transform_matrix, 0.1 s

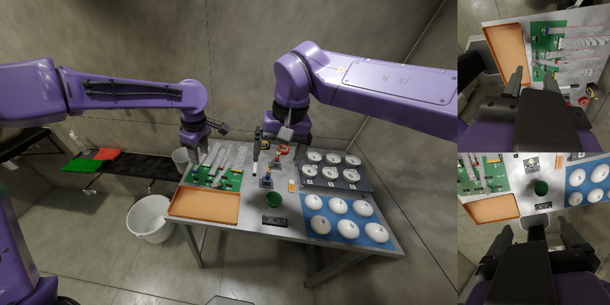R 455 -64 262, 0 0 -100, 0 -100 0, 94. L 514 171 182, 6 3 -100, 95 -30 5, 45. Camera 133 13 558, 73 11 -67, 15 -99 0
right matrix: 1.000 0.000 0.000 0.455 0.000 -1.000 0.000 -0.064 0.000 0.000 -1.000 0.262; gripper: 0.094
left matrix: 0.298 0.952 0.064 0.514 0.953 -0.300 0.028 0.171 0.046 0.053 -0.998 0.182; gripper: 0.045

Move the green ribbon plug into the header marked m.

right matrix: 1.000 0.000 0.000 0.455 0.000 -1.000 0.001 -0.064 0.000 -0.001 -1.000 0.262
left matrix: -0.117 0.991 0.068 0.523 0.991 0.112 0.069 0.132 0.061 0.076 -0.995 0.150
